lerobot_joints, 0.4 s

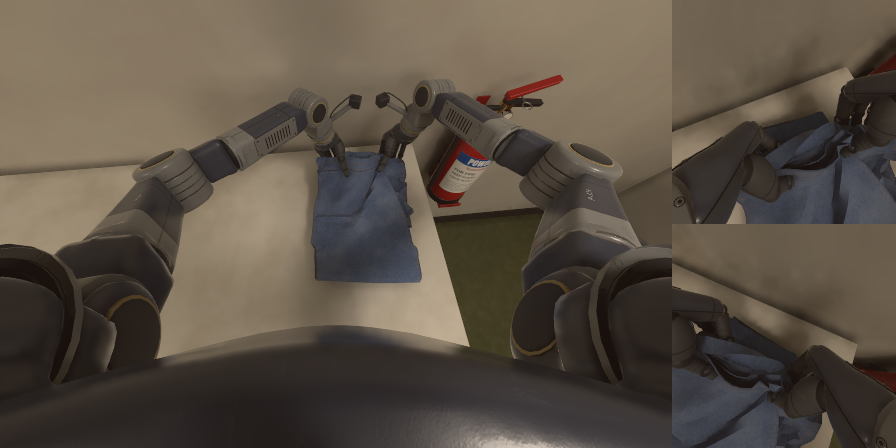R joints 28 68 -89 52 85 -69 26, 553 -136 922, -57 27 -78, 82 9 -57, 3, tips 24 34 125, 21 56 127, 6 49 126, -13 47 122, -28 49 110. L joints 10 61 -77 54 68 -66 59, 543 -32 922, -48 -43 -77, -82 -9 56, 9, tips 10 -28 125, 22 -51 126, 5 -52 128, -14 -49 122, -28 -83 110. Torso joints 701. Base. Head 0 66. Camera 95 -1 1538, 40 0 -91, 0 -100 0
{"right_j1.pos": 28.1, "right_j2.pos": 67.7, "right_j3.pos": -89.1, "right_j4.pos": 51.7, "right_j5.pos": 85.4, "right_j6.pos": -68.6, "right_j7.pos": 26.4, "right_grip.pos": 3, "right_thumb_x.pos": 24.3, "right_thumb_y.pos": 34.1, "right_thumb_z.pos": 125.3, "right_index_x.pos": 20.9, "right_index_y.pos": 55.9, "right_index_z.pos": 127.1, "right_middle_x.pos": 5.8, "right_middle_y.pos": 49.0, "right_middle_z.pos": 125.6, "right_ring_x.pos": -12.6, "right_ring_y.pos": 47.2, "right_ring_z.pos": 121.6, "right_little_x.pos": -28.0, "right_little_y.pos": 49.1, "right_little_z.pos": 109.7, "left_j1.pos": 10.1, "left_j2.pos": 60.7, "left_j3.pos": -77.1, "left_j4.pos": 53.9, "left_j5.pos": 67.6, "left_j6.pos": -66.3, "left_j7.pos": 59.0, "left_grip.pos": 9, "left_thumb_x.pos": 10.0, "left_thumb_y.pos": -28.0, "left_thumb_z.pos": 124.6, "left_index_x.pos": 22.0, "left_index_y.pos": -51.4, "left_index_z.pos": 126.0, "left_middle_x.pos": 5.3, "left_middle_y.pos": -52.2, "left_middle_z.pos": 128.1, "left_ring_x.pos": -13.8, "left_ring_y.pos": -49.0, "left_ring_z.pos": 122.3, "left_little_x.pos": -27.7, "left_little_y.pos": -82.9, "left_little_z.pos": 109.6, "t1.pos": 700.9, "forward.pos": 0.0, "left.pos": 0.0, "turn_left.pos": 0.0, "pan.pos": 0.0, "tilt.pos": 66.0}

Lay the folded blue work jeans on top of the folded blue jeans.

{"right_j1.pos": 24.9, "right_j2.pos": 67.1, "right_j3.pos": -88.2, "right_j4.pos": 45.7, "right_j5.pos": 86.3, "right_j6.pos": -69.2, "right_j7.pos": 23.9, "right_grip.pos": 0, "right_thumb_x.pos": 20.8, "right_thumb_y.pos": 76.3, "right_thumb_z.pos": 103.4, "right_index_x.pos": 18.9, "right_index_y.pos": 27.9, "right_index_z.pos": 114.5, "right_middle_x.pos": 4.9, "right_middle_y.pos": 37.8, "right_middle_z.pos": 119.1, "right_ring_x.pos": -12.3, "right_ring_y.pos": 47.4, "right_ring_z.pos": 122.0, "right_little_x.pos": -27.9, "right_little_y.pos": 49.8, "right_little_z.pos": 109.6, "left_j1.pos": 7.9, "left_j2.pos": 60.6, "left_j3.pos": -75.8, "left_j4.pos": 48.5, "left_j5.pos": 69.4, "left_j6.pos": -66.0, "left_j7.pos": 56.0, "left_grip.pos": 0, "left_thumb_x.pos": 19.8, "left_thumb_y.pos": -69.8, "left_thumb_z.pos": 105.8, "left_index_x.pos": 18.2, "left_index_y.pos": -28.1, "left_index_z.pos": 114.7, "left_middle_x.pos": 4.9, "left_middle_y.pos": -36.0, "left_middle_z.pos": 119.2, "left_ring_x.pos": -11.9, "left_ring_y.pos": -42.7, "left_ring_z.pos": 119.1, "left_little_x.pos": -27.6, "left_little_y.pos": -83.4, "left_little_z.pos": 109.6, "t1.pos": 700.9, "forward.pos": 0.2, "left.pos": 0.1, "turn_left.pos": 0.0, "pan.pos": 0.0, "tilt.pos": 65.9}
